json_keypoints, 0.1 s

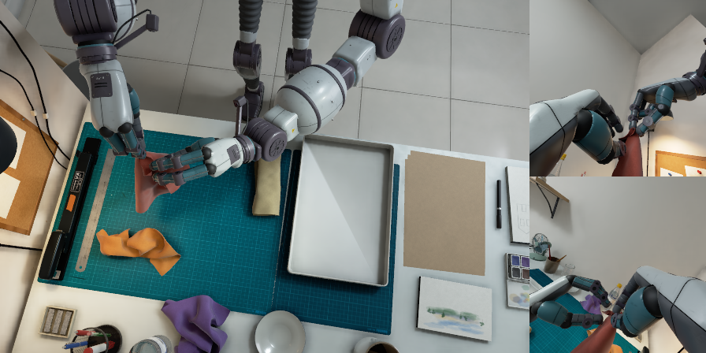R 690 -193 334, 32 15 -93, 92 19 35, 0, tips 21 47 152, 25 67 154, 9 56 78. L 707 -153 295, 36 -93 0, -56 -21 -80, 18, tips 21 -39 153, 30 -77 154, 6 -77 155. Base. Camera 924 78 1038, -29 -3 -96, -14 99 1
{"right": {"points": [651.0, -211.1, 445.8, 680.7, -195.1, 330.2, 699.0, -191.3, 337.2], "thumb": [21.2, 46.9, 152.2], "index": [25.3, 66.7, 153.9], "middle": [8.7, 56.1, 78.4]}, "left": {"points": [663.8, -40.7, 295.2, 696.2, -156.8, 279.7, 717.3, -148.8, 310.3], "thumb": [21.2, -38.7, 153.4], "index": [29.9, -77.0, 154.4], "middle": [5.9, -77.2, 154.6]}, "base": [0.0, 0.0, 0.000]}

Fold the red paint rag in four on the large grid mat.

{"right": {"points": [651.0, -211.3, 445.8, 680.7, -195.2, 330.2, 699.0, -191.4, 337.2], "thumb": [21.9, 53.6, 150.2], "index": [26.2, 60.8, 151.9], "middle": [8.7, 55.3, 79.2]}, "left": {"points": [668.1, -49.8, 295.6, 700.9, -165.7, 280.9, 721.0, -158.0, 310.0], "thumb": [21.1, -39.2, 153.4], "index": [29.9, -76.0, 154.4], "middle": [5.9, -76.6, 154.6]}, "base": [0.1, 0.1, 0.000]}
